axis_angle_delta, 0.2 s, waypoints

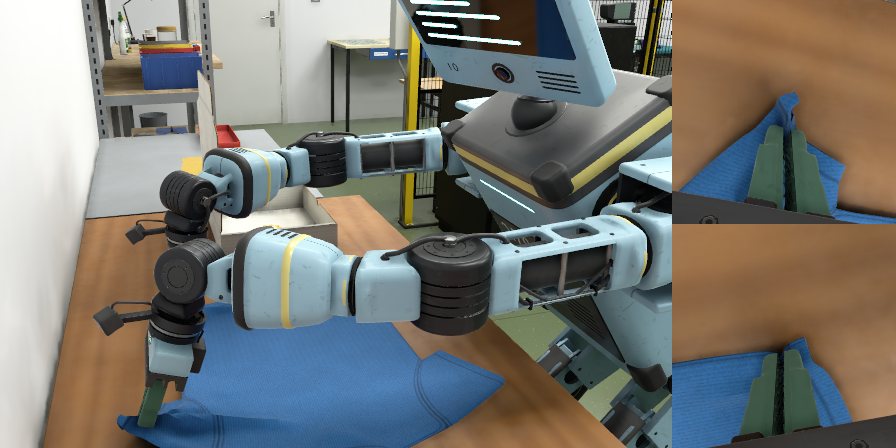R 700 -150 22, 12 -1 -99, 0 -100 1, 3. L 763 151 32, 34 1 -94, 0 -100 -1, 4. Base. Camera 721 897 561, -26 -90 -35, -96 27 0

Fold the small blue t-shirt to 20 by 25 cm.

right position: -0.5 0.1 1.5; rotation: 0.10 -0.99 0.00 2.7; gripper: 0.2
left position: -1.0 0.3 3.0; rotation: -0.18 0.87 -0.45 0.8; gripper: 0.0
base: -0.1 0.0 0.0
